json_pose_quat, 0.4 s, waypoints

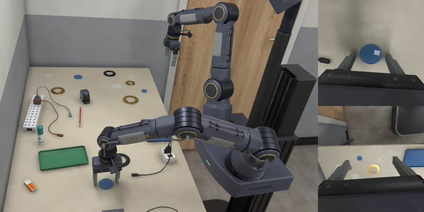R 182 -567 253, 0 0 -100, 0 100 0, 110. L 611 43 18, 0 0 -100, 100 1 0, 76. Base. Camera 805 1022 1058, -30 -78 -55, -95 27 13
{"right": {"position": [0.182, -0.567, 0.253], "rotation": [0.001, 0.000, -1.000, -0.001], "gripper": 0.110}, "left": {"position": [0.611, 0.043, 0.018], "rotation": [0.002, -0.705, -0.709, 0.001], "gripper": 0.076}, "base": [0.000, 0.000, 0.000]}

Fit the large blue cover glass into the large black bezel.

{"right": {"rotation": [0.001, 0.000, -1.000, 0.000]}, "left": {"position": [0.612, 0.042, 0.012], "rotation": [0.001, -0.705, -0.709, 0.001]}}
